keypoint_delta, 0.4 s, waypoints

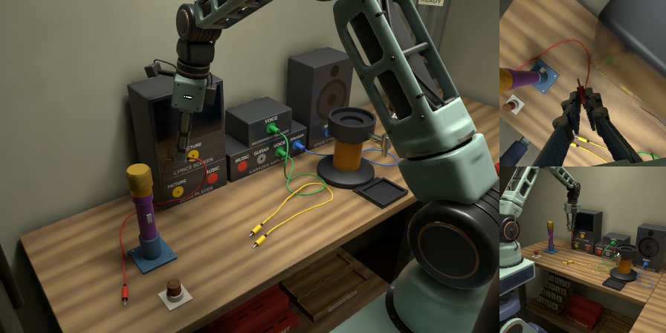R -151 487 830, -20 98 0, -2 0 100, 11. Base. Camera 671, 0 53 85, 100 1 0

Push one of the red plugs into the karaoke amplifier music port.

R576550534494500531511500507 B500500500
